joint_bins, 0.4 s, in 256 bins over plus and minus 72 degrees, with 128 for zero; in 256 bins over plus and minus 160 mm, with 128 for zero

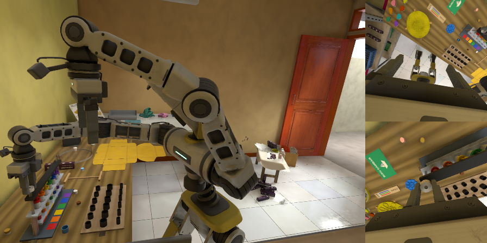R joints 96 29 -90 48 91 -96 50, 596 -276 213, 0 0 -100, -51 -86 0, 28. L joints 150 -1 -137 44 -21 111 -149, 440 78 531, 0 0 -100, 0 -100 0, 110. Torso joints 381. Base. Camera 517 573 693, -55 -79 -27, -83 56 7

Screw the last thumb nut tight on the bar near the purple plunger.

127 128 131 127 126 128 205 48 128 128 128 128 128 128 128 255 129 128 128 128
